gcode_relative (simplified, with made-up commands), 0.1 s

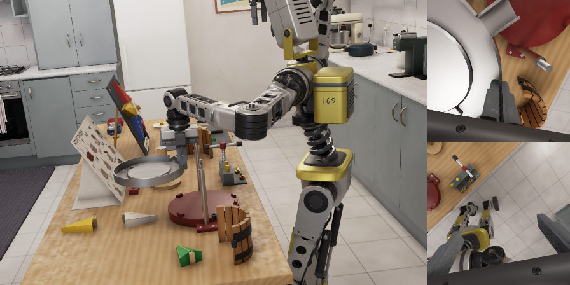R 280 -291 606, 0 0 -100, 0 -100 0, 110. L 318 417 240, 0 0 -100, -88 -47 0, 2. Base. Camera -405 1779 776, 39 -87 -29, -92 -39 -8

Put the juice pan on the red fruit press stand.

T2 G91 G1 X-0.5 Y0.4 Z0.2 A0.0 B0.0 C0.0 S0.0
M100 (base) 0.0 0.0 3.5
